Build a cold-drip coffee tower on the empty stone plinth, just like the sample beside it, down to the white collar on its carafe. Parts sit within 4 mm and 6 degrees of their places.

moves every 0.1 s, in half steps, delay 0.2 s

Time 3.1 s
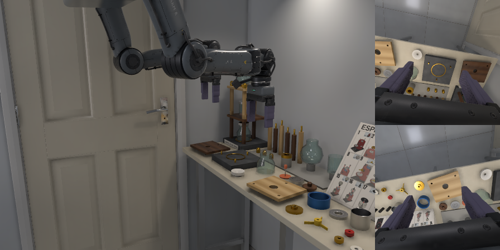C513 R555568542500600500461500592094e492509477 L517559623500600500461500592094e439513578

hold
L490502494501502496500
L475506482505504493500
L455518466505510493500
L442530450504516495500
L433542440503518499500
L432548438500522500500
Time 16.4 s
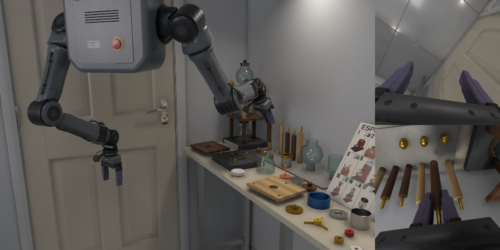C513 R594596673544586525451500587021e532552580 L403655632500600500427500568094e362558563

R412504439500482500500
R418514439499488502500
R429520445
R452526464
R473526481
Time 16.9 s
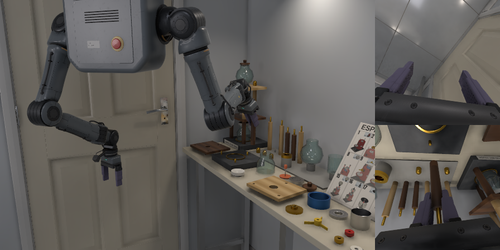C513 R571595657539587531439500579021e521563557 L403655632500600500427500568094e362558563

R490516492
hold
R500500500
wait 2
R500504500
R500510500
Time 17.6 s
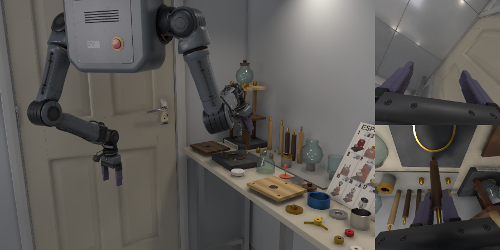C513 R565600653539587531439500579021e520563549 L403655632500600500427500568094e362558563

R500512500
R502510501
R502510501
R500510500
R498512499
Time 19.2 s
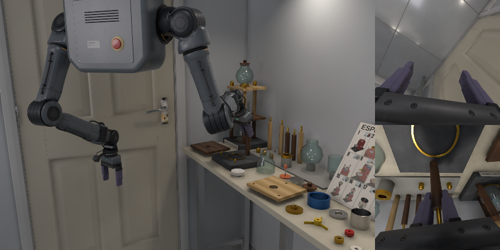C513 R566607653539587531439500579021e519564549 L403655632500600500427500568094e362558563

hold
hold
hold
hold
R500500500
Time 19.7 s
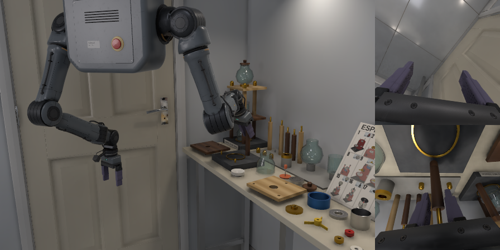C513 R566607653540587531439500579034e520563549 L403655632500600500427500568094e362558563

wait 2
R491482495
R483464487
R479452481
R476448478499504502500
R479452477499508502500
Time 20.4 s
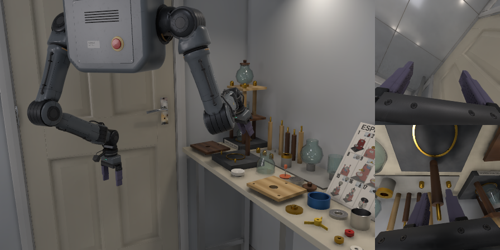C513 R564603652540586531439500579034e520563547 L403655632500600500427500568094e362558563

R482462474497512501534
R493480461497514501500
R507496447499518504500
R518512430498524506500
R525522418496530505500
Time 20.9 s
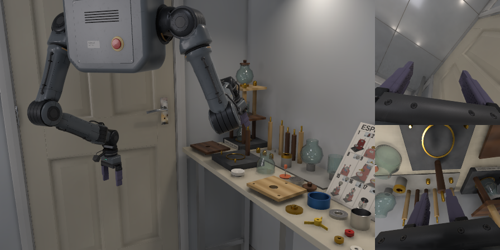C513 R559592644541587527446500584034e525561541 L403655632500600500427500568094e362558563

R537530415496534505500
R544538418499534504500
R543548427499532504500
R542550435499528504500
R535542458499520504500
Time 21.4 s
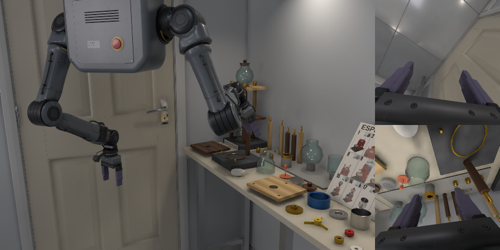C513 R567598623543589513471500596068e522560529 L403655632500600500427500568094e362558563

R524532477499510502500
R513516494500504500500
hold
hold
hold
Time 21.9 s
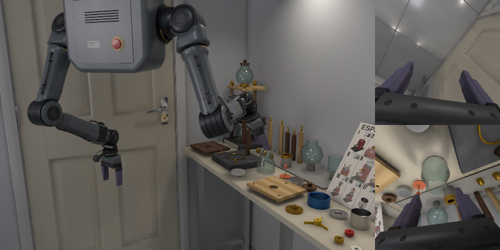C513 R575608612542591506486500599068e516561527 L403655632500600500427500568094e362558563

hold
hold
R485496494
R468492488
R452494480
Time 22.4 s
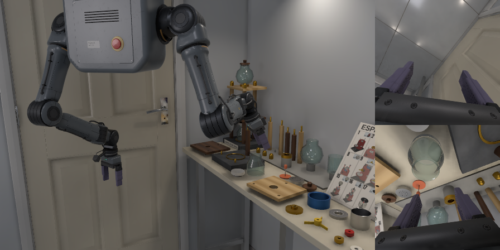C513 R575608612542591506486500599068e516561527 L403655632500600500427500568094e362558563

R448498480
R461504485
R478508491
R491506496
hold
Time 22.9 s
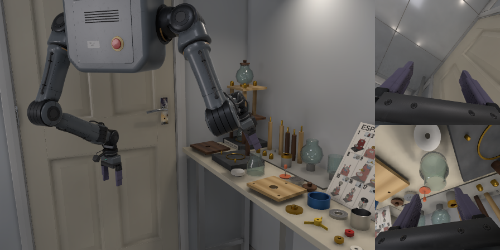C513 R564607608542591506486500599068e521557518 L403655632500600500427500568094e362558563

hold
R506516500
R515530501
R516538502
R518538505
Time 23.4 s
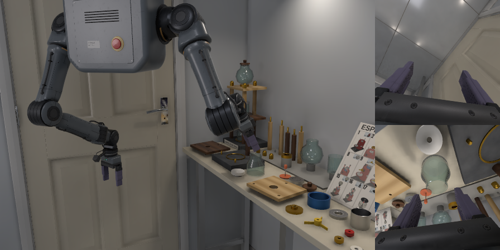C513 R564609608542591506486500599068e520557518 L403655632500600500427500568094e362558563

R516534502
R513528501
R506514500e499500502
R502504501
hold
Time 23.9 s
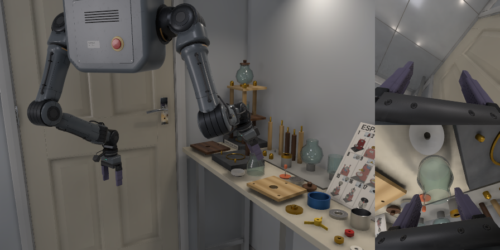C513 R568619608542591506487500599068e514560522 L403655632500600500427500568094e362558563

R500500500500500500460
R500500500500500500460
R500500500500500500460
hold
hold
